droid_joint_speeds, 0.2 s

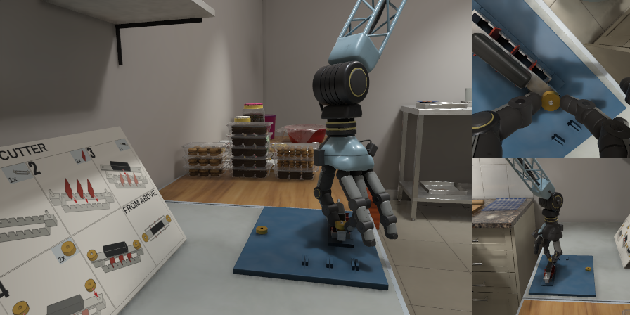R joints 39 51 38 108 -44 39 -82, 682 -92 69, -2 6 -100, -30 95 6, 21, tips 0 -24 176, 30 96 175, 0 21 177, -30 99 175. Torso joints 478. Camera 1005 537 334, -16 -97 -19, -99 17 -2

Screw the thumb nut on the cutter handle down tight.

[0.03, 0.03, 0.05, -0.01, -0.06, 0.05, -0.21, 0.96, 0.000, -0.020, 0.007, 0.000, 0.000, 0.000, 0.000, 0.032, 0.016, 0.000, 0.000, 0.000, 0.000]
